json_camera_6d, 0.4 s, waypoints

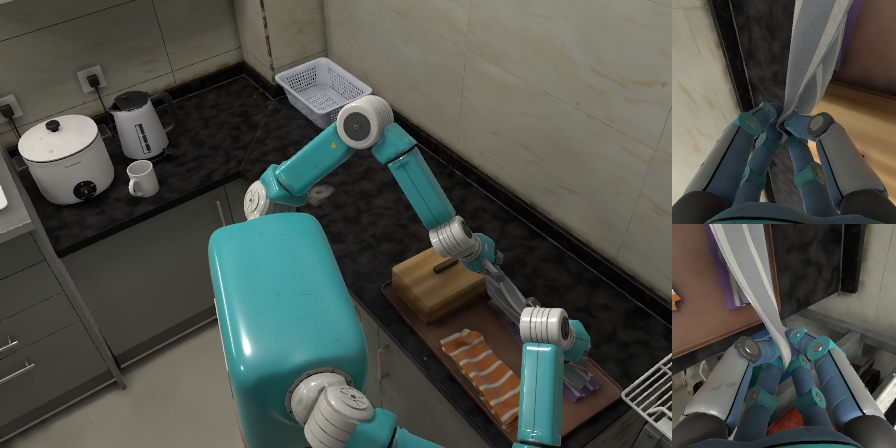R 486 247 1225, 57 32 76, 80 -3 -59, 0, tips 0 -3 123, 7 0 125, 0 8 128, -5 0 127. L 356 86 1397, 58 28 77, -9 96 -28, 0, tips 0 4 123, 9 0 126, 0 -6 124, -5 0 127. Base. Camera 1259, -7 -72 -69
{"right": {"position": [0.486, 0.247, 1.225], "rotation": [0.169, -0.948, 0.269, 0.803, -0.026, -0.595], "gripper": 0.000, "thumb": [0.000, -0.003, 0.123], "index": [0.007, 0.000, 0.125], "middle": [0.000, 0.008, 0.128], "ring": [-0.005, 0.000, 0.127]}, "left": {"position": [0.356, 0.086, 1.397], "rotation": [0.811, -0.088, -0.579, -0.093, 0.957, -0.276], "gripper": 0.000, "thumb": [0.000, 0.004, 0.123], "index": [0.009, 0.000, 0.126], "middle": [0.000, -0.006, 0.124], "ring": [-0.005, 0.000, 0.127]}, "base": [0.000, 0.000, 0.000]}

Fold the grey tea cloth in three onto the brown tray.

{"right": {"position": [0.486, 0.248, 1.225], "rotation": [0.182, -0.946, 0.270, 0.802, -0.016, -0.597], "gripper": 0.000, "thumb": [0.000, 0.030, 0.090], "index": [-0.037, 0.000, 0.071], "middle": [0.000, -0.045, 0.065], "ring": [0.049, 0.000, 0.065]}, "left": {"position": [0.357, 0.085, 1.397], "rotation": [0.809, -0.079, -0.583, -0.103, 0.957, -0.272], "gripper": 0.000, "thumb": [0.000, -0.031, 0.091], "index": [-0.039, 0.000, 0.069], "middle": [0.000, 0.037, 0.071], "ring": [0.044, 0.000, 0.067]}, "base": [0.000, 0.000, 0.000]}
